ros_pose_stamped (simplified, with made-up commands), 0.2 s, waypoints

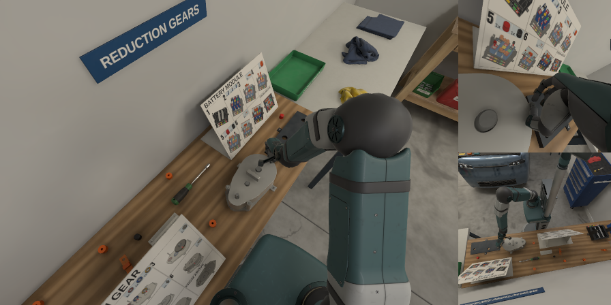R 449 353 72, 1 1 -100, 76 65 2, 4, tips 15 33 106, 22 59 108, 7 44 75. Base. Head 38 59. Camera -7 215 841, 40 32 -86, 62 -79 0
pose: {position: {x: 0.4495, y: 0.3532, z: 0.0722}, orientation: {x: 0.419, y: 0.908, z: 0.010, w: 0.004}}
gripper: {position: 0.0035}
thumb: {thumb_x: 0.0150, thumb_y: 0.0329, thumb_z: 0.1056}
index: {index_x: 0.0217, index_y: 0.0593, index_z: 0.1077}
middle: {middle_x: 0.0068, middle_y: 0.0436, middle_z: 0.0750}
base: {forward: 0.0000, left: 0.0000, turn_left: 0.000}
head: {pan: 0.667, tilt: 1.031}

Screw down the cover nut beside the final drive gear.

pose: {position: {x: 0.4496, y: 0.3532, z: 0.0723}, orientation: {x: 0.419, y: 0.908, z: 0.010, w: 0.004}}
gripper: {position: 0.0000}
thumb: {thumb_x: 0.0079, thumb_y: 0.0355, thumb_z: 0.1056}
index: {index_x: 0.0268, index_y: 0.0557, index_z: 0.1077}
middle: {middle_x: 0.0067, middle_y: 0.0435, middle_z: 0.0745}
base: {forward: 0.0001, left: 0.0000, turn_left: -0.001}
